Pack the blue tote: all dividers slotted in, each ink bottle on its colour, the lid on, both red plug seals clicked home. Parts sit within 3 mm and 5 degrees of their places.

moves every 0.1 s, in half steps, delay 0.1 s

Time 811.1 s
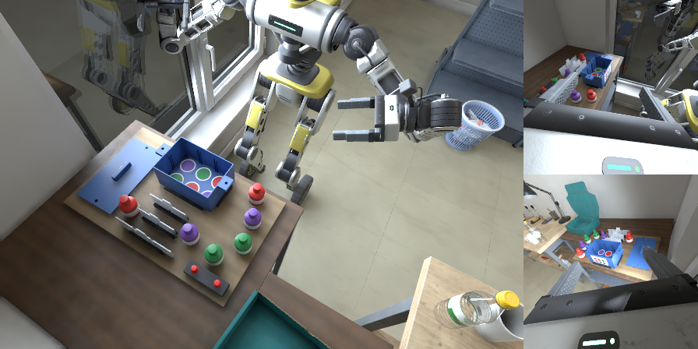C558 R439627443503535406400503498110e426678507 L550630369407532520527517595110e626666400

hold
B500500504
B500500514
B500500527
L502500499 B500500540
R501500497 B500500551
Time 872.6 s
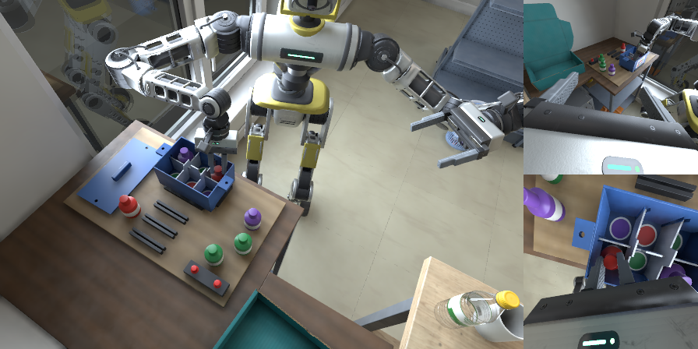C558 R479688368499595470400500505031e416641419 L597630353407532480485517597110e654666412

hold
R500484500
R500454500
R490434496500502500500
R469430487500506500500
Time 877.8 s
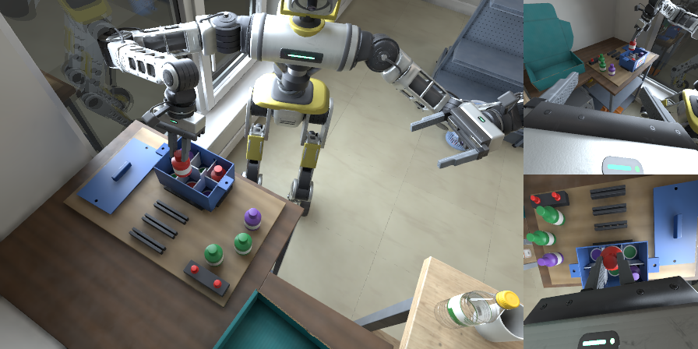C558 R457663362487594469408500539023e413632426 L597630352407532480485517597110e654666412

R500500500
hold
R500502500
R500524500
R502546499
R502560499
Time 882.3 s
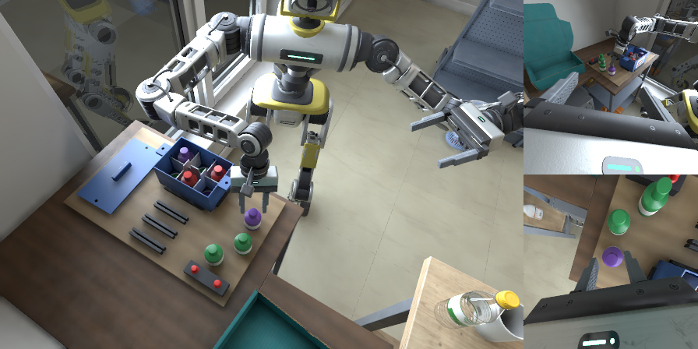C558 R504684335502594467400500495046e442641391 L598630352407532480485517597110e654666411

R500524500
R500516500
hold
hold
R500500500500500500467
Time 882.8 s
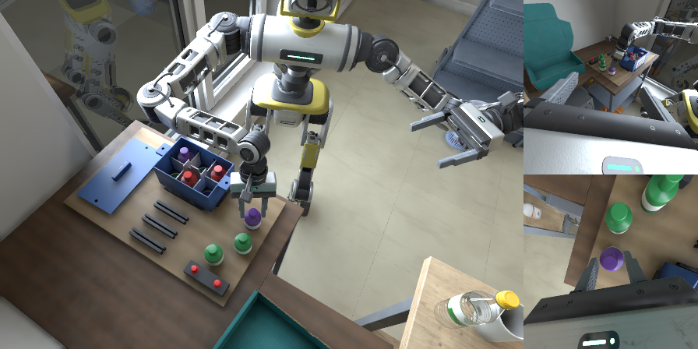C558 R504690335502594467400500495046e442644391 L597630352407532480485517597110e654666411

hold
hold
R500502500
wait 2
R500474500
R498444501
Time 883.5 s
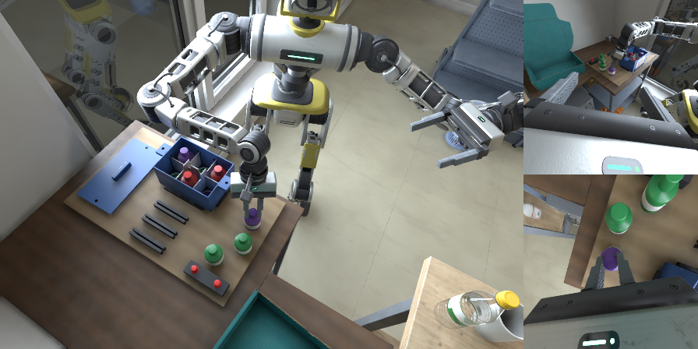C558 R504690335502594467400500495023e442644391 L597630353407532480485517597110e654666411

R493416505e494454500
R481404512500502500500
R459410523500504500500
R440428534500508500500
R423452545500512500500
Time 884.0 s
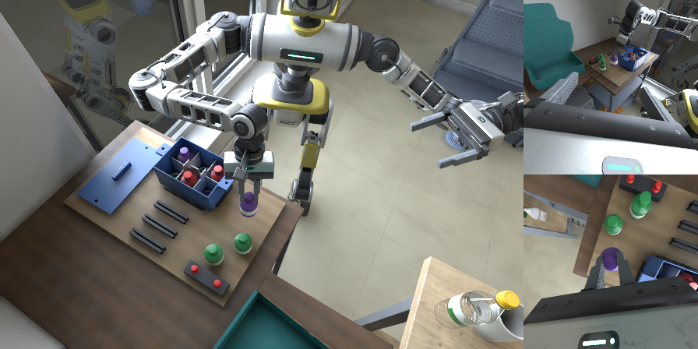C558 R499669338502594467400500496023e439633393 L598630352407532480485517597110e654666412

R414474549502516499500
R408492551502518499500
R413500552501518502500
R433506542501512502500
R456506526
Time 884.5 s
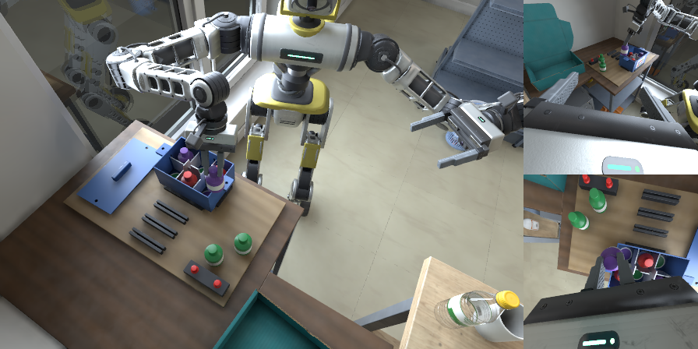C558 R476662351497594467401501511023e422632409 L597630352407532480485517597110e654666412

R478504511
hold
hold
R500524500
R499550498500498500500
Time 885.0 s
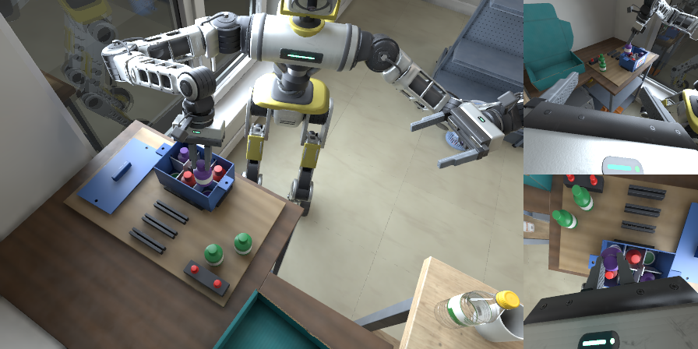C558 R471663355496594467401500513023e418632415 L597630352407532480485517597110e654666412

R499562498
R500564500
R501564502
R500562500e497516508
R500550500
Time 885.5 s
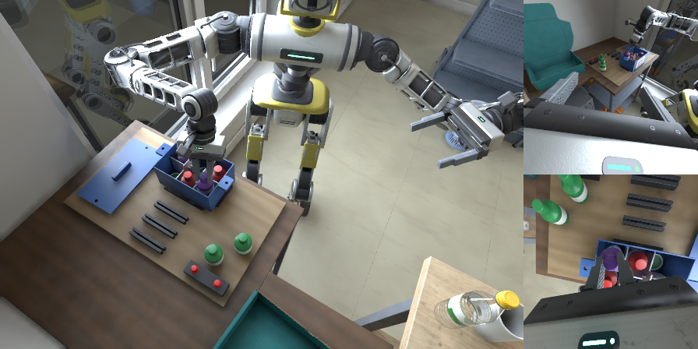C558 R471677355496594467401500512023e417639417 L597630352407532480485517597110e654666412

R500536500
R501524502
R500514500
R500506500
R500502500
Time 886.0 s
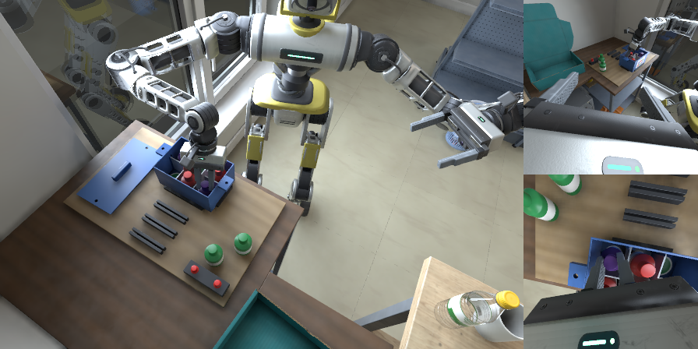C558 R470688355496594467401500512023e417642418 L597630352407532480485517597110e654666412

hold
hold
R500502500500500500510
R500502500500500500509
hold
hold
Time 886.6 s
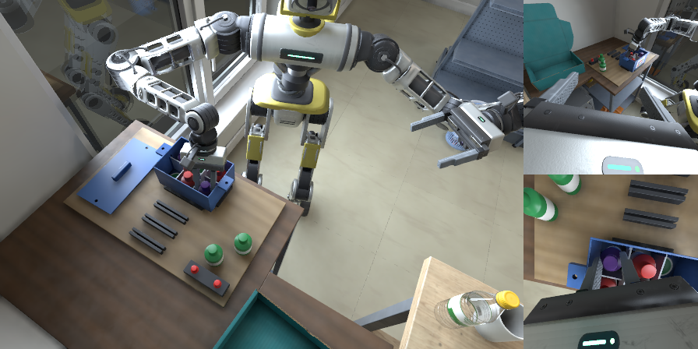C558 R470689355496594467401500512032e417642418 L597630352407532480485517597110e654666412

R500482500
R500454500
R501426497
R503406490
R508420465500502500515
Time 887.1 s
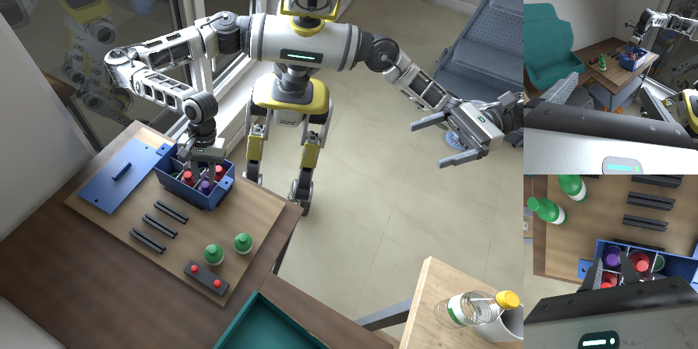C558 R471677354496594467401500512032e417639418 L597630353407532480485517597110e654666412

R515462425
R520492398500502500500
R521500391498502501500
R521500391e560490435
R521502391498502501500e570486438 Le500498500
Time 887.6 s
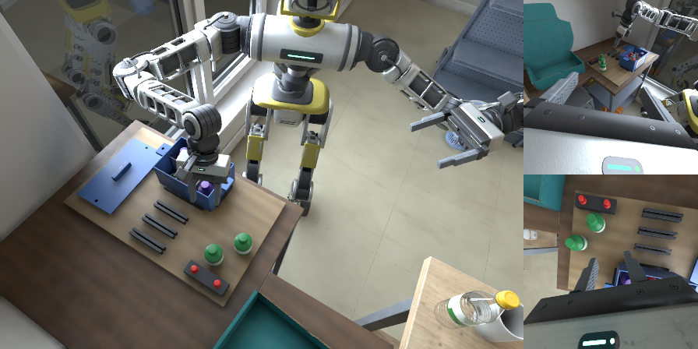C558 R475669331496594467401500513047e428635402 L597630352407532480485517597110e654666412

R520514398498504501500
R516534414
R509548442496502501500
R503552475
R500540496
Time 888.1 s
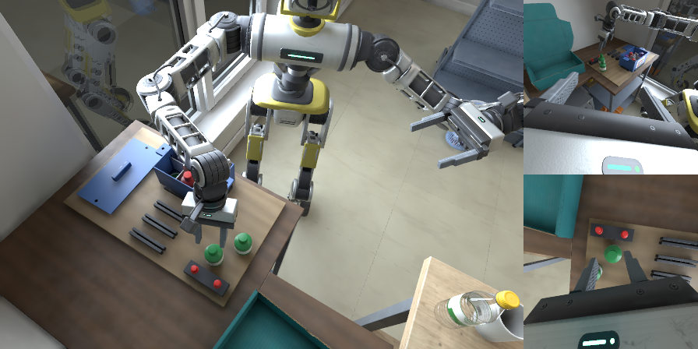C558 R479676310495594467401500516047e445635389 L597630352407532480485517597110e654666412

R498520501
hold
hold
hold
R499518498
R499534498500498500500
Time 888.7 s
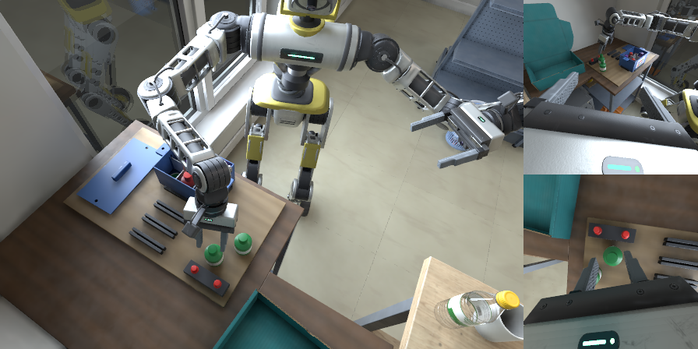C558 R479680310494594466401500516047e445637389 L597630352407532480485517597110e654666412

R500538500
R500534500
R500526500
R500514500
hold
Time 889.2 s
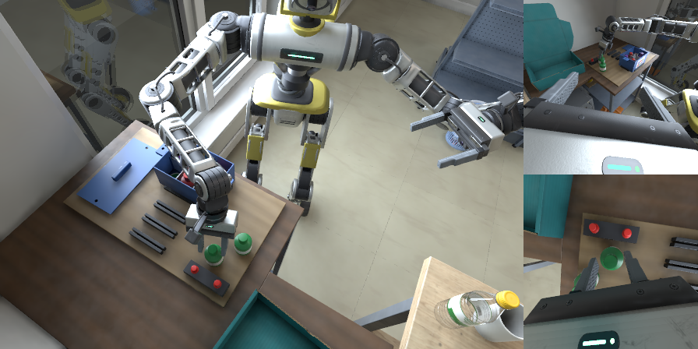C558 R479689309495594466401500515047e445642390 L597630352407532480485517597110e654666412

R500502500
R500500500500500500467
hold
R500502500
hold
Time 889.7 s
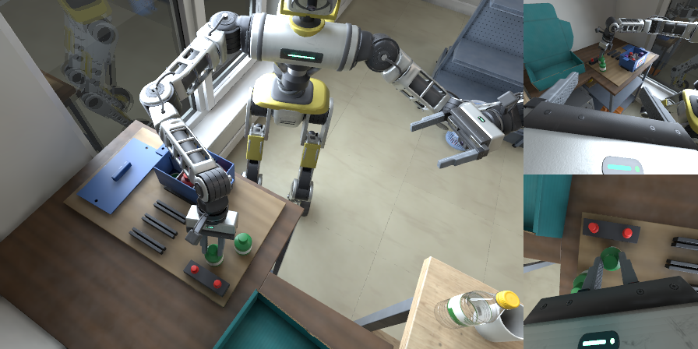C558 R479690309495594466401500515023e444642390 L597630352407532480485517597110e654666412

hold
hold
R500476500
R498446501
R494418507499500498500
R490408519
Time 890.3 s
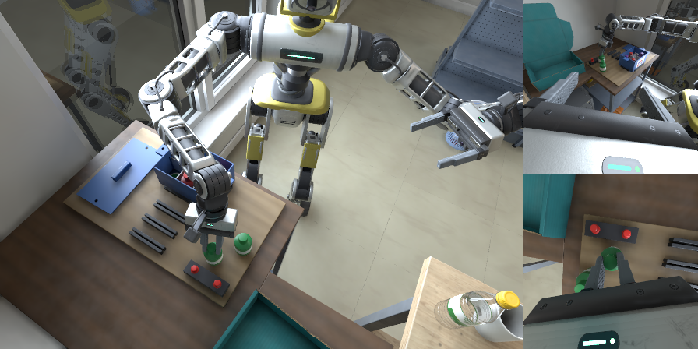C558 R479684309495594466401500515023e444639390 L597630352407532480485517597110e654666412

R480412536500502500500
R469426553500506500500
R459450570500514500500
R451470582502522499500
R448488587502524499500
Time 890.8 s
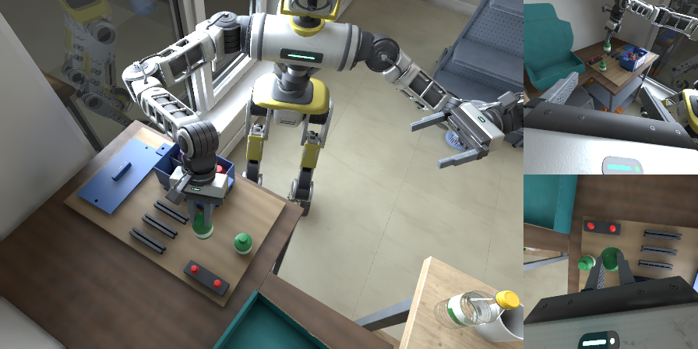C558 R472663321493594465402501520023e435631396 L597630352407532480485517597110e654666412

R447498590502520499500
R448502592502518499500
R448502592502518499500
R449502589500518500500
R449502589501518502500
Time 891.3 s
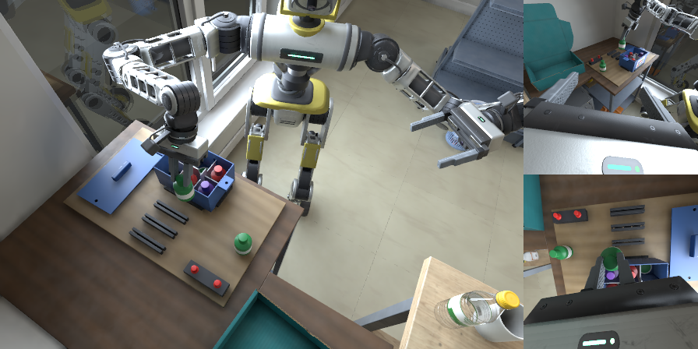C558 R458662346488594468408501538023e419632414 L597630352407532480485517597110e654666412

R450504586503520501500
R453504581502520499500
R463506564502514499500
R476506542
R490504519
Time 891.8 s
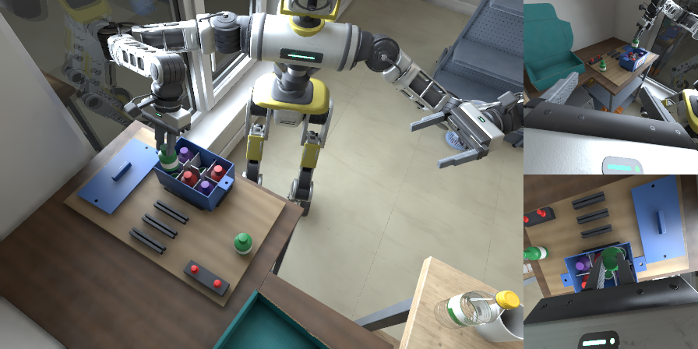C558 R445662368482594470415501553023e410633435 L597630353407532480485517597110e654666412

R498502505
hold
hold
R500524500
R499548498
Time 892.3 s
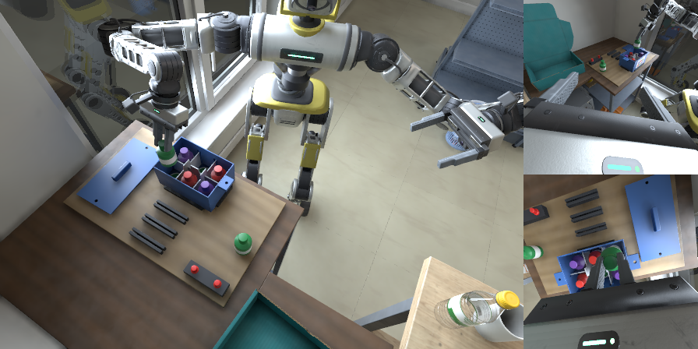C558 R444663370482594471415500553023e409633438 L597630353407532480485517597110e654666412

R500562500
R500564500
R500564500
R500560500
R501550502
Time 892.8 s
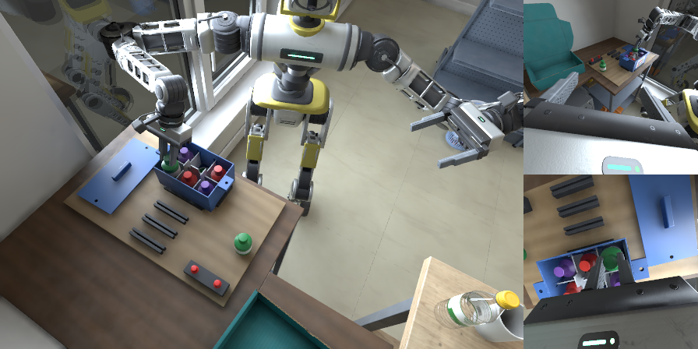C558 R444681370482594471415500553023e409637441 L597630352407532480485517597110e654666412

R501538502
R500524500
R500512500
R500506500
hold
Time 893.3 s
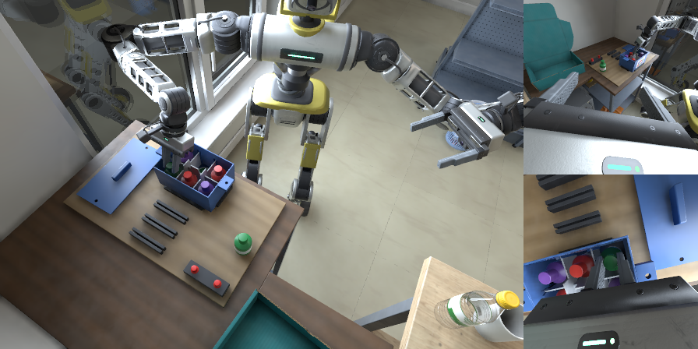C558 R444689370482594471415500553023e409639442 L597630352407532480485517597110e654666412

R500502500
hold
hold
R500502500500500500510
R500502500500500500508
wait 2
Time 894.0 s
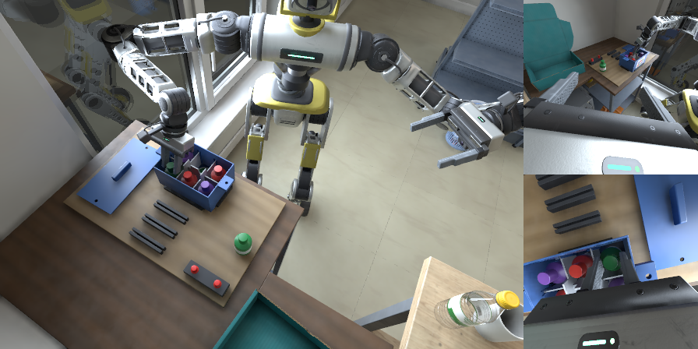C558 R444689370482594471415500553031e409639442 L597630352407532480485517597110e654666412

R500484500
R500456500
R517438500500496500500e500480485
R544434498500492500500
R574448497500488500500
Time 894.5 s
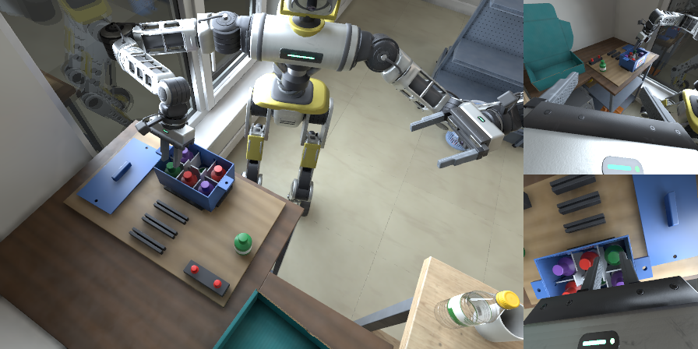C558 R447679370482594470414500552031e409636441 L597630353407532480485517597110e654666412

R595474497500480500500
R604492496500474500500
R603502494500472500500
R587510496500478500500
R558520499
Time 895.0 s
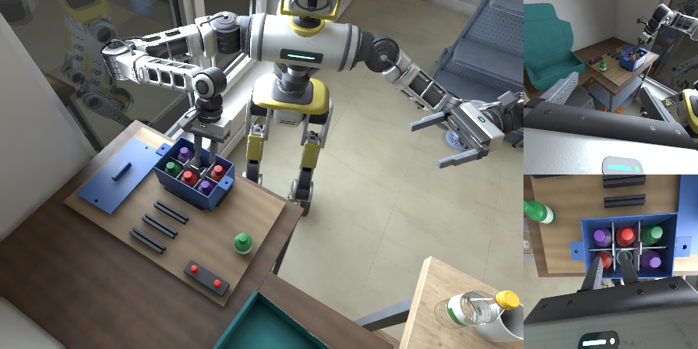C558 R473674369489594467405500533031e415636421 L597630352407532480485517597110e654666412

R530518501
R511510500
hold
R500500500
hold
R505500485500496500515
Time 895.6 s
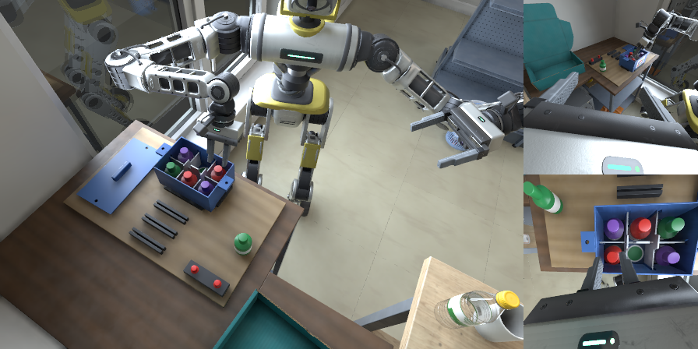C558 R479677369489594467405500531031e419638414 L597630353407532480485517597110e654666412

R515500462502490499500e512492480
R524500437502486499500e523494465
R533498416500480500500
R537500404500476500500
R536498402500476500500
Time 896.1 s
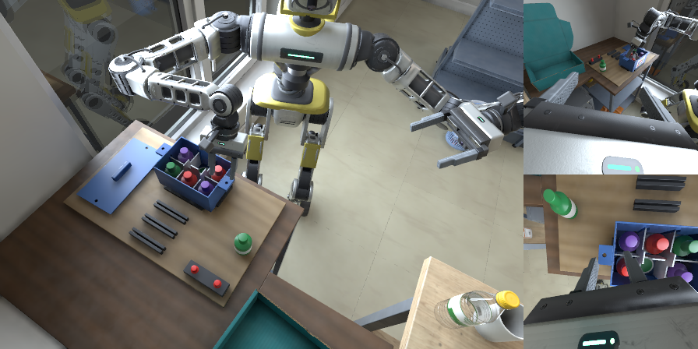C558 R484677356493594467402500520046e424637407 L597630353407532480485517597110e654666412

R537498404499476498500
R537498404499476498500
R536500406500476500500
R532502412500476500500
R526508430499480498500
